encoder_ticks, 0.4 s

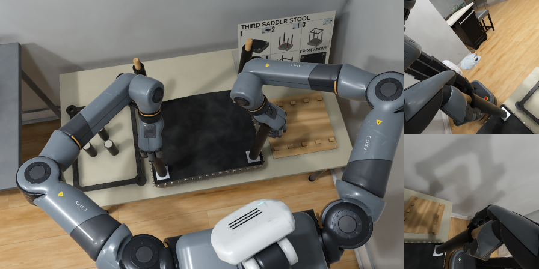R joints 97 59 -106 101 -80 95 -4, 444 -183 463, 4 8 -100, -49 -87 -9, 30, tips 16 24 123, 26 71 125, 6 71 124, -14 65 121. L joints 73 63 -81 93 -73 101 32, 443 187 461, 11 -4 -99, 97 -21 11, 30, tips 17 -24 123, 26 -70 125, 6 -71 124, -14 -65 121. Torso joints 687. Base. Camera 55 98 1550, 34 -6 -94, -19 -98 0
3147,2714,846,3201,1141,3133,1999,30,16,24,123,26,71,125,6,71,124,-14,65,121,2884,2762,1125,3110,1223,3193,2417,30,17,-24,123,26,-70,125,6,-71,124,-14,-65,121,687,0,0,2048

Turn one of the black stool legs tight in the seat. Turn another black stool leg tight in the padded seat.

3088,2759,856,3111,1366,3083,2402,15,19,45,117,25,57,121,6,63,122,-14,65,121,2981,2744,1055,3226,1020,3235,1988,15,19,-46,117,25,-56,122,6,-66,123,-14,-65,121,686,0,0,2048
